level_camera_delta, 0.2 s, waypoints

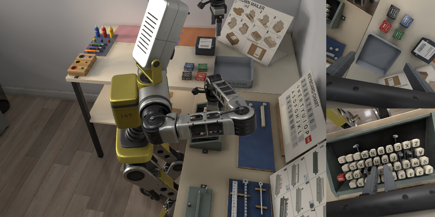R 161 981 958, 0 100 0, 20 0 98, 14. L 215 735 1344, 0 100 0, -7 0 100, 110. Base. Camera 1051, -5 69 72, 100 7 0

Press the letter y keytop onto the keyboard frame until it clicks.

R500502500500500500510 L500500500 B500500500
